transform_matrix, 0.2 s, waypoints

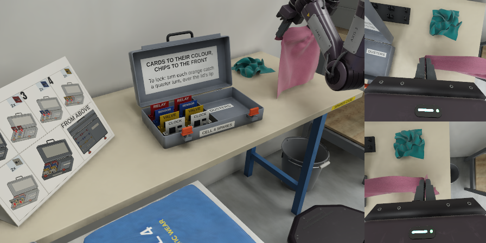R 486 -63 253, 42 4 -91, 9 -100 0, 3. L 471 130 253, 42 4 -90, 9 -100 0, 2. Base. Camera -406 1101 638, 73 -44 -53, -52 -86 0
right matrix: 0.901 0.093 0.423 0.486 0.083 -0.996 0.042 -0.063 0.425 -0.002 -0.905 0.253; gripper: 0.003
left matrix: 0.901 0.088 0.425 0.471 0.081 -0.996 0.035 0.130 0.426 0.003 -0.905 0.253; gripper: 0.002
base: 0.000 0.000 0.000

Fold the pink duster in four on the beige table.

right matrix: 0.902 0.093 0.422 0.494 0.087 -0.996 0.034 -0.063 0.423 0.006 -0.906 0.269; gripper: 0.001
left matrix: 0.901 0.089 0.425 0.479 0.080 -0.996 0.040 0.131 0.427 -0.002 -0.904 0.269; gripper: 0.000
